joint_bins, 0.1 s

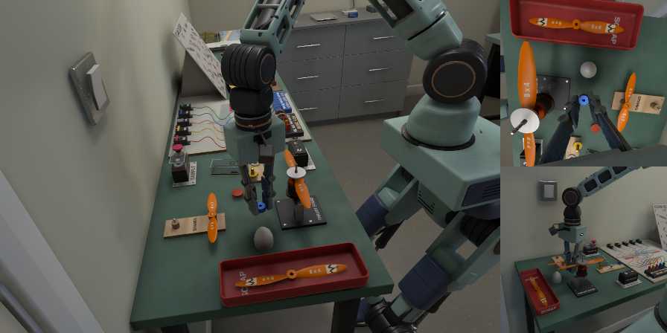R joints 44 41 65 114 -46 56 -60, 464 46 55, 0 0 -100, 97 25 0, 20. Torso joints 333. Camera 567 540 494, -15 -81 -57, -97 23 -8

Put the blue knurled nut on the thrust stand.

134 125 137 127 131 134 113 0 128
